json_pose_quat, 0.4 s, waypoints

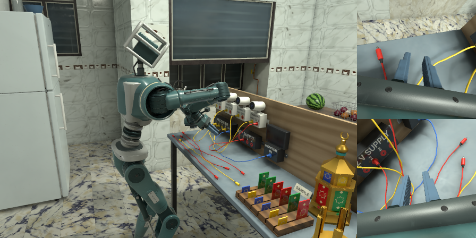R 447 -110 158, 61 -49 -62, -66 -74 -7, 24. L 498 280 71, 45 66 -61, 85 -52 6, 24. Base. Camera -339 -1305 663, 39 87 -29, 91 -41 0
{"right": {"position": [0.447, -0.110, 0.158], "rotation": [0.126, 0.835, -0.335, 0.419], "gripper": 0.024}, "left": {"position": [0.498, 0.280, 0.071], "rotation": [0.191, -0.776, -0.449, -0.400], "gripper": 0.024}, "base": [0.000, 0.000, 0.000]}

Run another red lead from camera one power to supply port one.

{"right": {"position": [0.394, -0.225, 0.055], "rotation": [0.228, 0.765, -0.474, 0.371], "gripper": 0.021}, "left": {"position": [0.440, 0.283, 0.054], "rotation": [0.302, -0.647, -0.621, -0.323], "gripper": 0.021}}
